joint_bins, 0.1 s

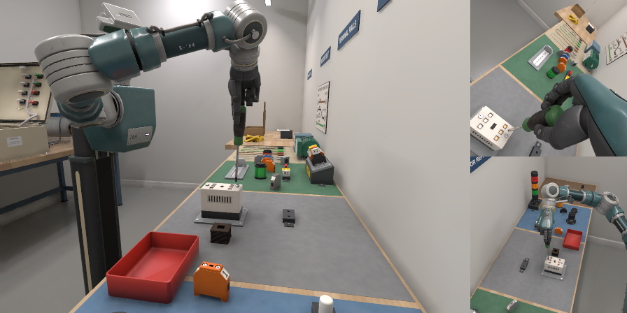R joints 105 46 -85 81 136 -90 -63, 514 -121 273, -1 8 -100, -27 96 8, 24, tips 18 26 125, 23 64 124, 6 66 125, -10 43 56, -22 42 51. Torso joints 593. Base. Camera 713 -770 302, -30 94 -19, 95 30 0

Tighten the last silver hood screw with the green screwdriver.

128 128 128 128 128 128 128 23 128 128 128 128 128 128 128 128 128 128 128 128 128 128 128 128 128 128 128
